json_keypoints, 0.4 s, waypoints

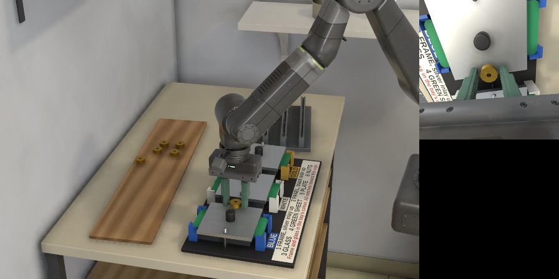R 506 260 68, 0 0 -100, 100 5 0, 34. Base. Camera 17 1526 948, 35 -81 -47, -92 -39 -2
{"arm": {"points": [506.5, 259.8, 188.4, 479.3, 258.3, 68.5, 532.9, 261.0, 68.3]}, "base": [0.0, 0.0, 0.000]}

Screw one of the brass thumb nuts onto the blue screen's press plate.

{"arm": {"points": [506.3, 259.4, 188.4, 490.5, 237.2, 68.5, 521.8, 280.8, 68.3]}, "base": [-0.1, 0.4, 0.000]}
